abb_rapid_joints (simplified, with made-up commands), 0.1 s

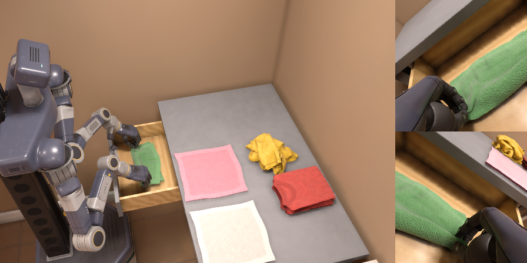R joints 66 28 -123 120 -10 -82 67, 355 -50 725, 3 11 -99, 100 -1 3, 0, tips 18 45 121, 21 61 126, 4 58 125, -13 53 122, -28 55 109. L joints -85 66 135 128 -5 -63 -73, 340 165 724, 0 -5 -100, -100 0 0, 0, tips 16 -47 121, 20 -60 125, 3 -58 124, -13 -54 122, -28 -56 109. Torso joints 480. Base. Camera 344 -1142 2180, 17 66 -73, 97 -24 0
T_ROB_R: MoveAbsJ [65.6,27.7,-123.4,120.3,-10.0,-82.0,67.5], v10, fine, tool0;
T_ROB_R: g_MoveTo 0.0;
T_ROB_R: Set_thumb [17.5,45.5,121.5];
T_ROB_R: Set_index [21.2,60.6,125.9];
T_ROB_R: Set_middle [4.5,57.9,125.1];
T_ROB_R: Set_ring [-12.6,52.6,121.6];
T_ROB_R: Set_little [-27.9,55.4,109.1];
T_ROB_L: MoveAbsJ [-84.6,66.4,134.8,128.5,-4.7,-62.7,-73.3], v10, fine, tool0;
T_ROB_L: g_MoveTo 0.0;
T_ROB_L: Set_thumb [15.7,-46.6,121.0];
T_ROB_L: Set_index [19.8,-59.7,125.5];
T_ROB_L: Set_middle [3.4,-57.6,124.1];
T_ROB_L: Set_ring [-12.7,-53.6,121.6];
T_ROB_L: Set_little [-27.8,-55.6,109.3];
Set_torso [480.2];
Set_base [0.0,0.0,0.0];

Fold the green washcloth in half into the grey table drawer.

T_ROB_R: MoveAbsJ [65.7,27.5,-123.2,119.7,-9.1,-81.8,67.3], v30, fine, tool0;
T_ROB_R: Set_thumb [18.4,66.8,110.3];
T_ROB_R: Set_index [20.0,42.2,118.6];
T_ROB_R: Set_middle [4.8,50.5,121.9];
T_ROB_R: Set_ring [-12.6,52.5,121.7];
T_ROB_R: Set_little [-27.9,55.4,109.2];
T_ROB_L: MoveAbsJ [-85.1,66.1,135.9,128.4,-4.7,-63.0,-73.5], v60, fine, tool0;
T_ROB_L: Set_thumb [18.7,-66.3,110.8];
T_ROB_L: Set_index [19.6,-41.7,118.3];
T_ROB_L: Set_middle [4.1,-51.4,121.3];
T_ROB_L: Set_little [-27.6,-56.4,109.3];
